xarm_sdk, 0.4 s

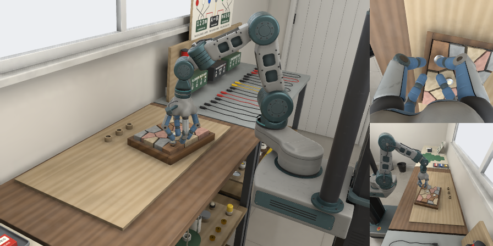R 488 46 96, 0 0 -100, 71 -71 -1, 40, tips 0 -29 158, 29 0 157, 0 29 157, -28 0 157. Base. Camera -81 1128 719, 41 -81 -42, -88 -48 6
arm.set_servo_cartesian([487.6, 45.9, 95.9, -179.7, 0.0, 45.1])
arm.set_gripper_position(209)
arm.move_thumb(0.0, -29.2, 157.5)
arm.move_index(29.4, 0.0, 157.1)
arm.move_middle(0.0, 29.3, 157.1)
arm.move_ring(-28.3, 0.0, 157.0)
base.move(0.0, 0.0, 0.0)

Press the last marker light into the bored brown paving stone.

arm.set_servo_cartesian([486.4, 45.2, 86.4, -179.7, 0.0, 45.1])
arm.set_gripper_position(208)
arm.move_thumb(0.0, -29.1, 157.6)
arm.move_index(29.5, 0.0, 157.0)
arm.move_middle(0.0, 29.4, 157.1)
arm.move_ring(-28.4, 0.0, 156.9)
